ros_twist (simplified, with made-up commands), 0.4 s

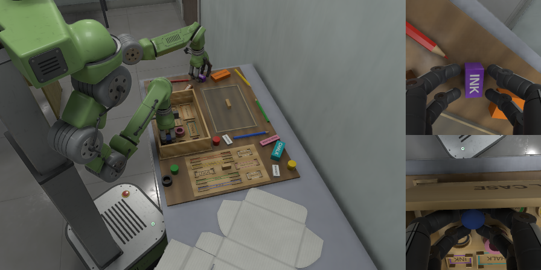R 298 -146 43, 2 -1 -100, 51 86 0, 6, tips 19 -11 146, 18 11 146, -18 10 146, -18 -11 146. L 685 65 34, 14 1 -99, 99 7 14, 33, tips 19 25 147, 18 -24 147, -18 -25 147, -18 25 147. Base. Camera -163 -830 964, 46 48 -74, 72 -69 0

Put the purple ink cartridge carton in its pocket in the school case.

right_twist: {linear: {x: 0.000, y: 0.000, z: 0.000}, angular: {x: 0.00, y: 0.00, z: 0.00}}
right_gripper: {position: 0.003}
right_thumb: {thumb_x: 0.000, thumb_y: -0.005, thumb_z: 0.000}
right_index: {index_x: 0.000, index_y: 0.005, index_z: 0.002}
right_middle: {middle_x: 0.003, middle_y: 0.009, middle_z: 0.001}
right_ring: {ring_x: 0.003, ring_y: -0.009, ring_z: 0.002}
left_twist: {linear: {x: 0.001, y: 0.001, z: -0.002}, angular: {x: 0.00, y: 0.00, z: 0.00}}
left_gripper: {position: 0.033}
left_thumb: {thumb_x: 0.000, thumb_y: 0.000, thumb_z: 0.000}
left_index: {index_x: 0.000, index_y: 0.000, index_z: 0.000}
left_middle: {middle_x: 0.000, middle_y: 0.000, middle_z: 0.000}
left_ring: {ring_x: 0.000, ring_y: 0.000, ring_z: 0.000}
cmd_vel: {linear: {x: 0.000, y: 0.000}, angular: {z: 0.000}}
